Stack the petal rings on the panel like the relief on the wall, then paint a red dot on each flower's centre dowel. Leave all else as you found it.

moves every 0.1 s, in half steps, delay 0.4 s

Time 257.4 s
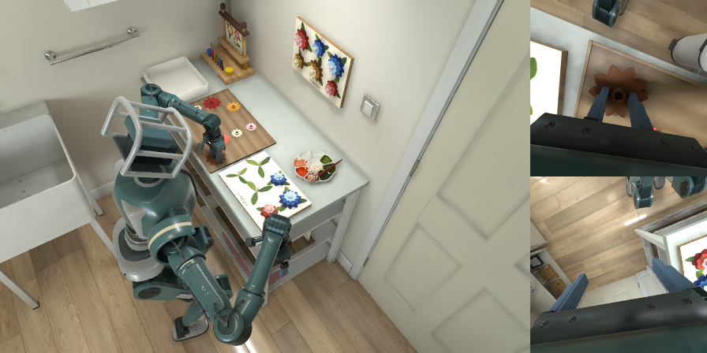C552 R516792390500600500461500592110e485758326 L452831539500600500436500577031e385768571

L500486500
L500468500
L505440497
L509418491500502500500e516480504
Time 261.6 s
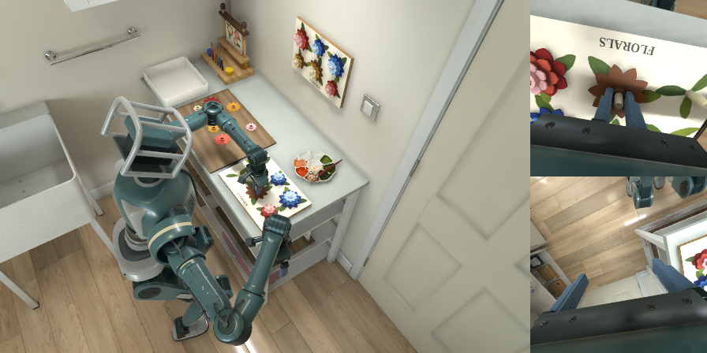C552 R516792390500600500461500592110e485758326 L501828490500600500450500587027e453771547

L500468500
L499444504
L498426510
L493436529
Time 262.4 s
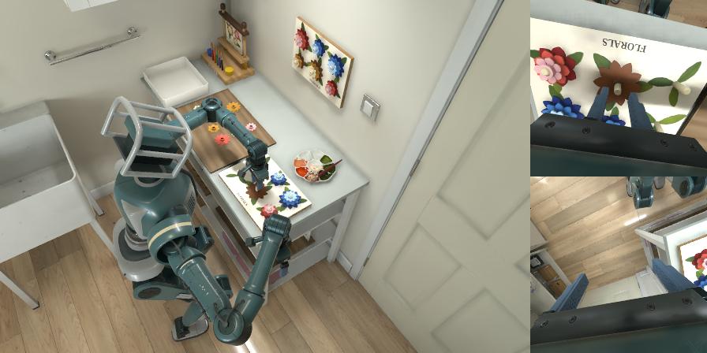C552 R516792390500600500461500592110e485758326 L500814492500600500450500587034e451765550

L472504603e424500547
L472504603e427500537
L472504601500502500500e428500533
L472504603
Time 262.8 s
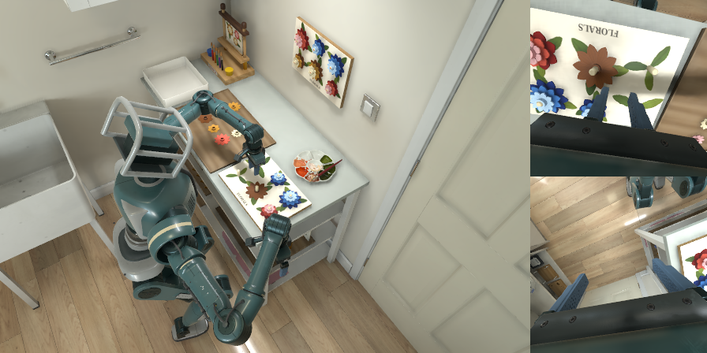C552 R516792390500600500461500592110e485758326 L495811510500600499450501587034e438764561

L474504603
L474504603
L472504601
L472502603
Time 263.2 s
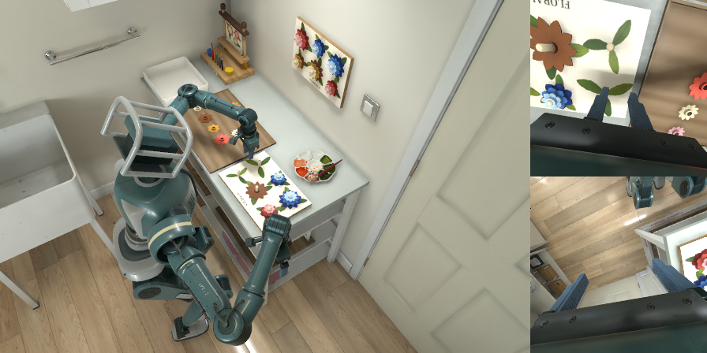C552 R516792390500600500461500592110e485758326 L489812532500600499451501587034e421764568

L474502601
L474504601
L472504603e471494504
L472504601502502500500
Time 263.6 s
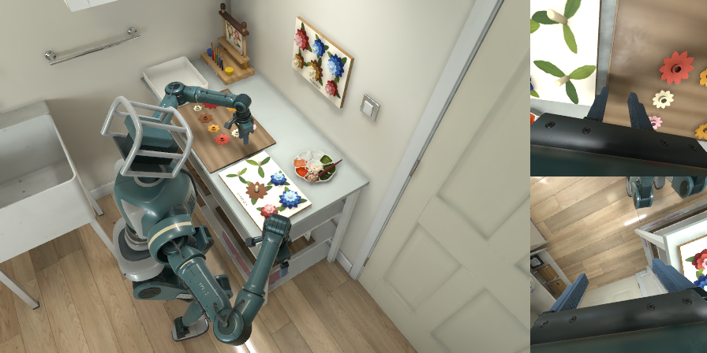C552 R516792390500600500461500592110e485758326 L483813553500600499451501587034e411765571

L474504601
L474504601
L472504601
L472504603
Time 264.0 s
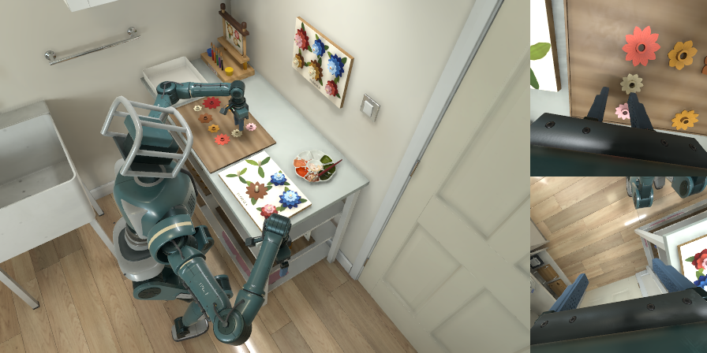C552 R516792390500600500461500592110e485758325 L476813578500600499451501587034e402764572

L474502601
L477502600
L478502590
L484502564
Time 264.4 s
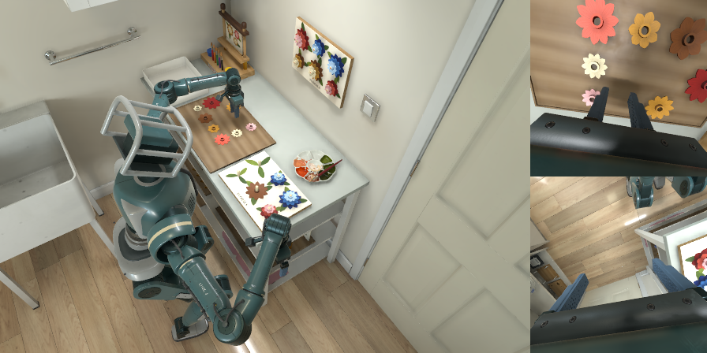C552 R516792390500600500461500592110e485758325 L470814601500600499452501587034e402765572

L492500539
L499498520
hold
hold
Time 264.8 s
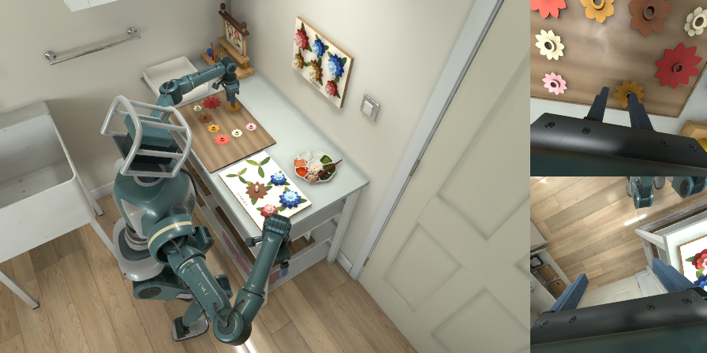C552 R516792390500600500461500592110e485758325 L464815621500600499451501587034e410765571

hold
B501500500
B507501500
B514503500
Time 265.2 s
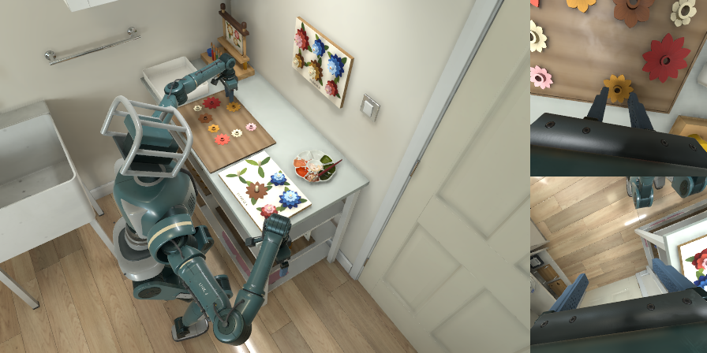C552 R516792390500600500461500592110e485758325 L463815625500600499452501588034e412765571

B516503500
B510501500
hold
hold
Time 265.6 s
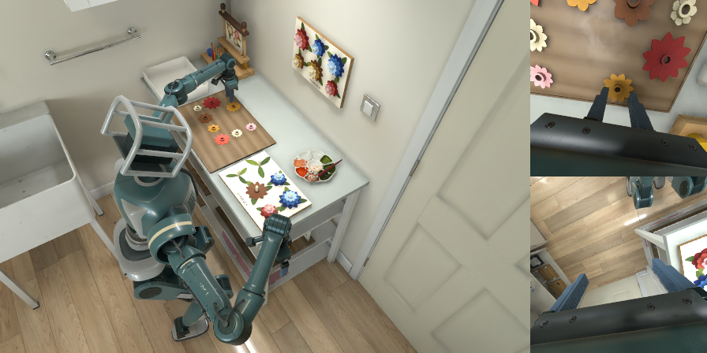C552 R517792391500600500461500592110e488758327 L465814626500600500452500588034e415765572

hold
hold
hold
hold
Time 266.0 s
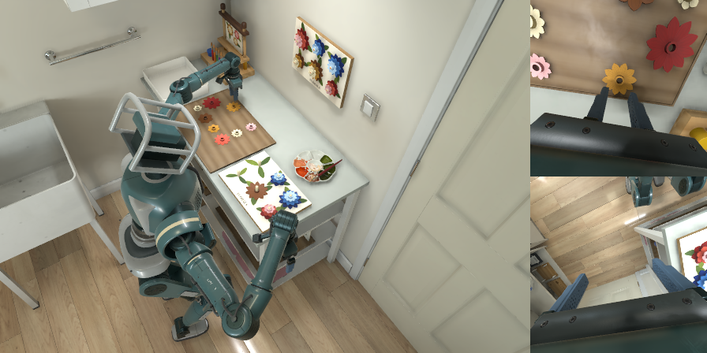C552 R521792393500600500461500592110e490758328 L468815628500600499452500588034e417765574

L500516500
L498536500
L498556500
L498564502
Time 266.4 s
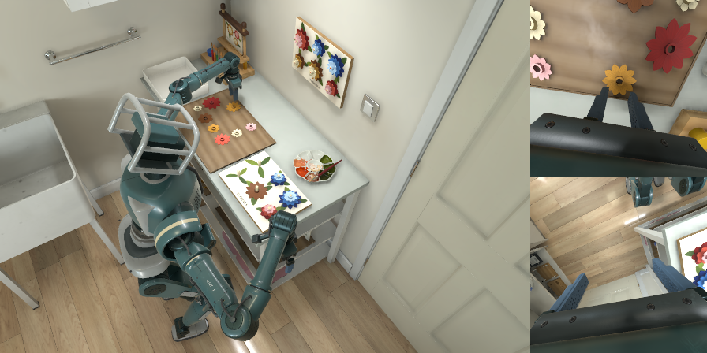C552 R521792393500600500461500592110e490758328 L468815628500600500452500588034e417765573

L498556500
L500540500
L500518500
hold
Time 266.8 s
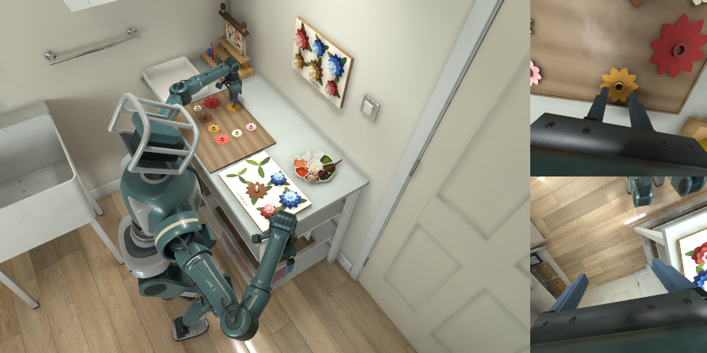C552 R521792393500600500461500592110e490758328 L468826628500600500452500587034e417769573

L500504500500500500482
hold
hold
hold
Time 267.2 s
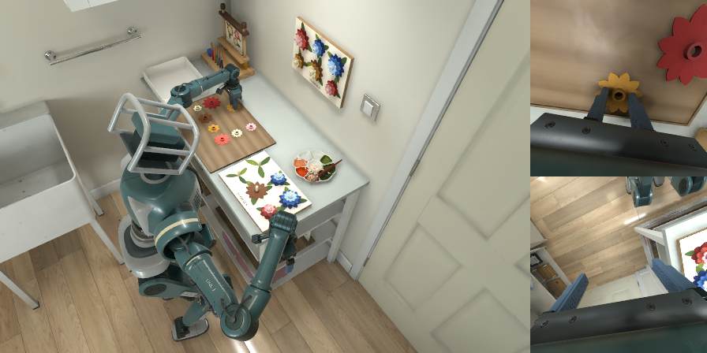C552 R521792393500600500461500592110e490758328 L467831628500600500452500587034e417771573

hold
hold
L500494500
L500480500
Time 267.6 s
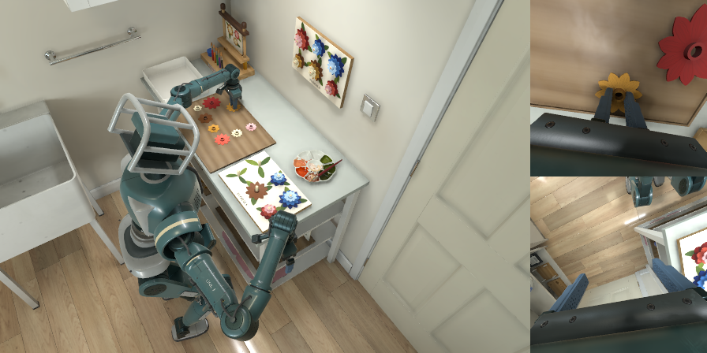C552 R521792393500600500461500592110e490758328 L467831628500600500452500587021e417771573

L500454498
L501426492
L506418477
L511430453500498500500
L517454428e459484506
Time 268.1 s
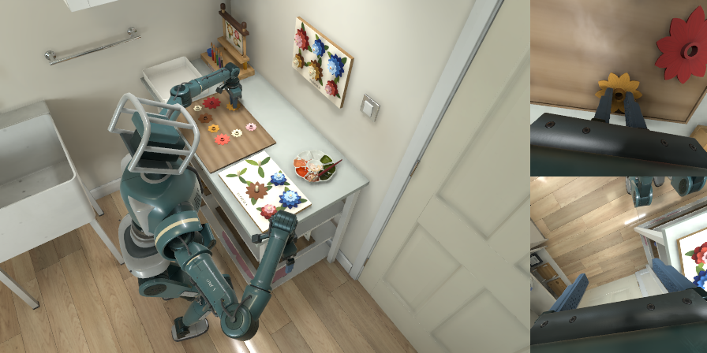C552 R521792393500600500461500592110e490758328 L468826628500600500452500588021e416769573

L520480410500496500500e461488506
L522494398e469502501
L522502396498496500500e479504503
L524504396498494500500
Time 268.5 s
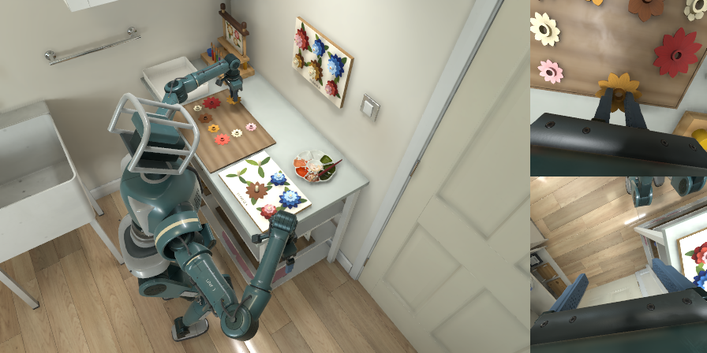C552 R521792393500600500461500592110e490758328 L469812620500600500451500587021e412766574

L524502394
L524502394498496502500
L524502394498496502500
L526502395498496500500
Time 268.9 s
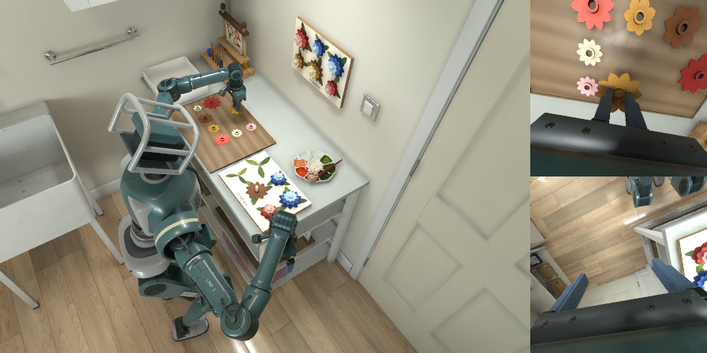C552 R521792393500600500461500592110e490758328 L475810596500600501448499585021e404765575

L524502396498496500500
L524502396498496500500e533498497
L524502398498496500500
L524500398500496500500
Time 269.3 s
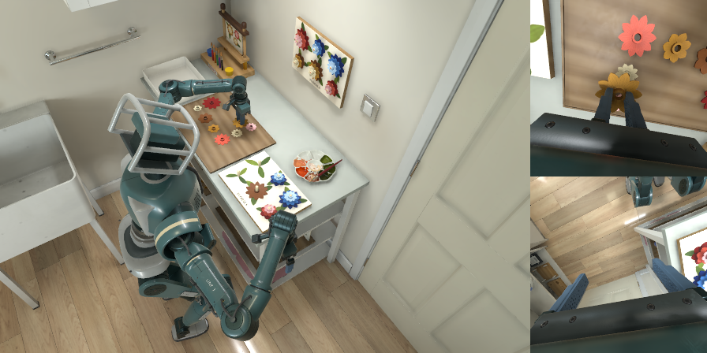C552 R521792393500600500461500592110e490758328 L480811575500600501446499584021e406766575

L524502396500496500500
L524502398498494500500
L524500398
L524500396500496500500e568498476
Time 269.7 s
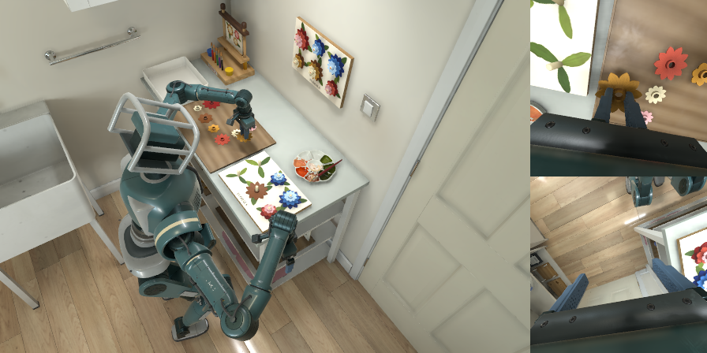C552 R521792393500600500461500592110e490757328 L486811549500600500443500582021e417766573

L524500398500496500500e574496469
L523502400500496500500e572498465
L523502404498496500500
L518500420498496500500
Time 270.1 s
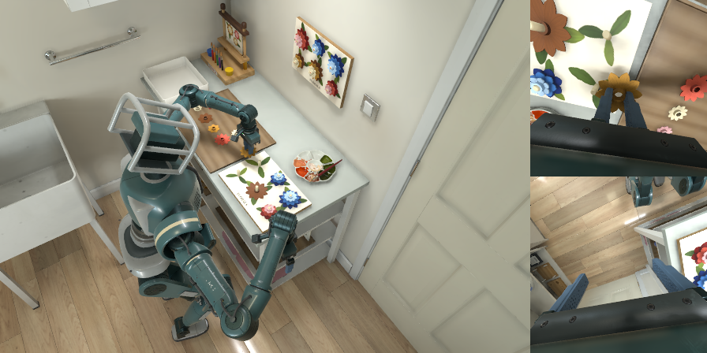C552 R521792393500600500461500592110e490757328 L491811529500600500440500580021e427767570

L510500445
L506500473
L503500490
hold
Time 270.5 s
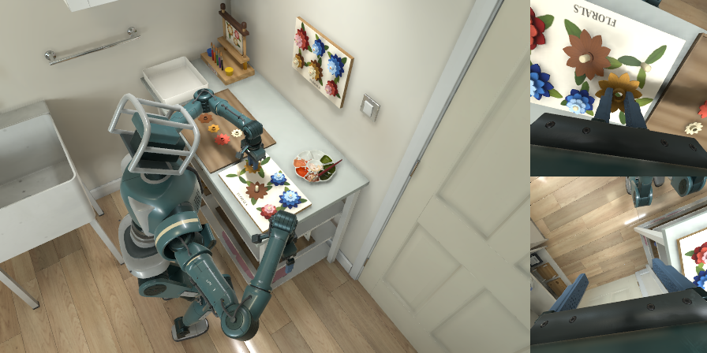C552 R521792393500600500461500592110e490758328 L497812506500600500437500578021e447767560

hold
L502502488
L506504473
L511508455500498500500
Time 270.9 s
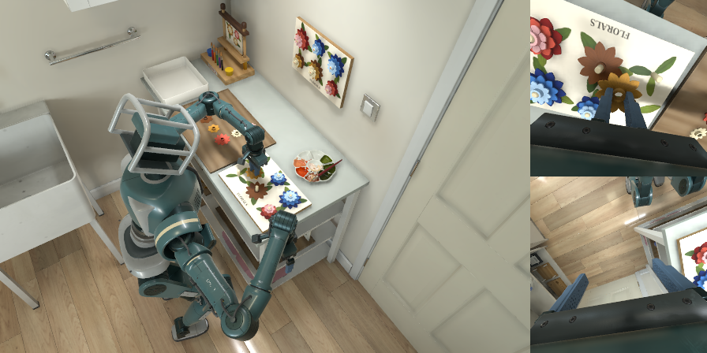C552 R521792393500600500461500592110e490758328 L498812502500600500437500578021e449767558

L512512445
L511520455
L506528475
L502528490
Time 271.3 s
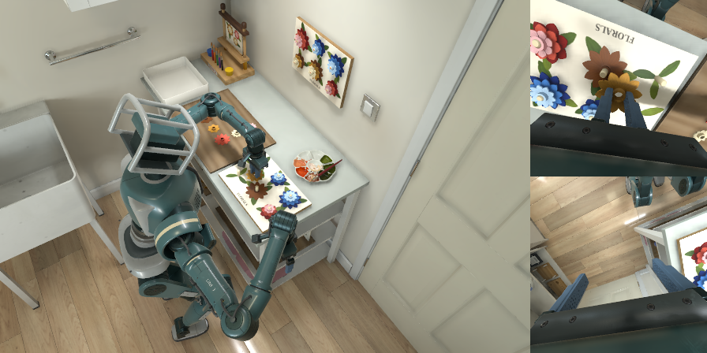C552 R521792393500600500461500592110e490758328 L499812498500600500437500578021e451767557

L500526498
L500526500
L500528500
L500526500
